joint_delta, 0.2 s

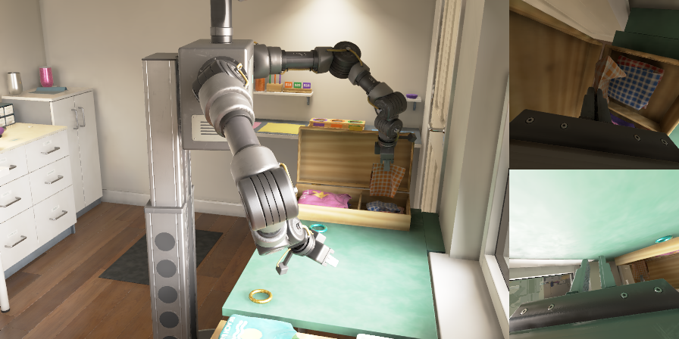R joints 42 62 -119 123 35 -26 44, 360 -237 89, 60 51 -62, -64 77 0, 18. L joints 95 16 -134 73 -69 -5 -42, 623 345 175, 14 45 -88, -17 -86 -47, 2. Torso joints 801. Base. Camera 209 -1473 742, -4 95 -31, 100 4 1

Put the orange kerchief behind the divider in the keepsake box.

R498499501497501501500500 L473503523474488471482498 T502 B500500500
